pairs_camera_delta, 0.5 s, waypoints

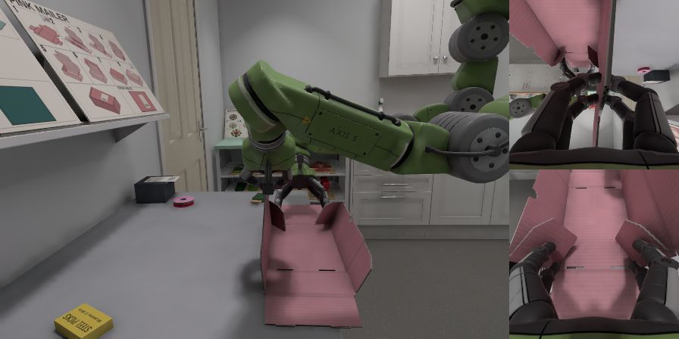R 131 113 885, -4 79 -61, -100 1 9, 112, tips 18 -64 146, 18 64 146, -18 65 146, -18 -65 146. L 35 17 653, 10 46 88, -99 0 11, 0, tips 18 18 143, 18 4 141, -18 2 141, -18 15 144. Base. Camera 1215, -4 -98 -22

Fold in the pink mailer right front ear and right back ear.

R: position x=+8 y=-16 z=+44 rotation rx=+0.4 ry=+0.1 rz=-0.4 grip=+1 thumb thumb_x=+0 thumb_y=+0 thumb_z=+0 index index_x=+0 index_y=+0 index_z=+0 middle middle_x=+0 middle_y=+0 middle_z=+0 ring ring_x=+0 ring_y=+1 ring_z=+1 | L: position x=+1 y=+7 z=+1 rotation rx=-0.3 ry=+0.3 rz=-0.8 thumb thumb_x=+1 thumb_y=-14 thumb_z=-6 index index_x=+0 index_y=+21 index_z=-15 middle middle_x=+0 middle_y=+21 middle_z=-14 ring ring_x=+0 ring_y=-27 ring_z=-13 | base forward=+0 left=+0 turn_left=+0.0
